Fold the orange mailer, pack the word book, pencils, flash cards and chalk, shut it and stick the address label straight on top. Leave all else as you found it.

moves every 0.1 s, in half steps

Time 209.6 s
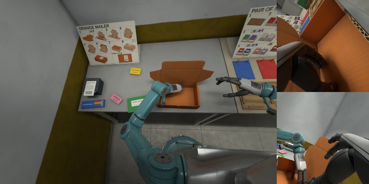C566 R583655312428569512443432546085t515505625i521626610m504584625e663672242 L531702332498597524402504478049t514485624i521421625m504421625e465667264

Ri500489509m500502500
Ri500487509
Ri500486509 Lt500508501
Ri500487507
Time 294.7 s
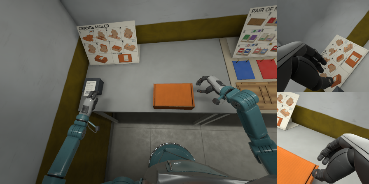C566 R561667322454587515503484599023t515528625i521566626m504566625e617671242 L409665315504566575478574436027t515471624i521424626m504435625e399626197

L390508474527484481500t500494498i500504499m500502499e505518494
L392508478527484478500t502480493i500510497m500507497
L396508479525486480500t500502500i500504500m500499500
L432506486518492489500t500497499i500506499m500501500
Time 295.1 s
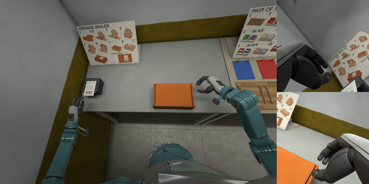C566 R561667322454587515503484599023t515528625i521566626m504566625e617672242 L386666310504550587496587451008t516460621i521435624m504439624e399630198

L474502493507496495500t499512503i500500501m500496501
Lm500498501
hold
hold
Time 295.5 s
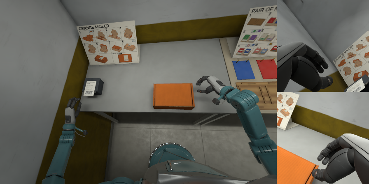C566 R561667322454587515503484599023t515528625i521566626m504566625e617672242 L383666310504547588498588453021t515471624i521435625m504435625e399630199

hold
hold
L503502500
hold
hold
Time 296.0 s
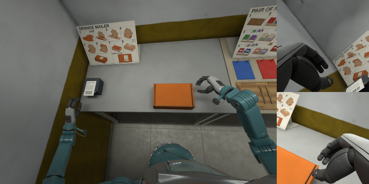C566 R561667322454587515503484599023t515528625i521566626m504566625e617672242 L383666310504547588498588453022t515472624i521435625m504435625e399631199

hold
L501534514
L501568527
L497578537
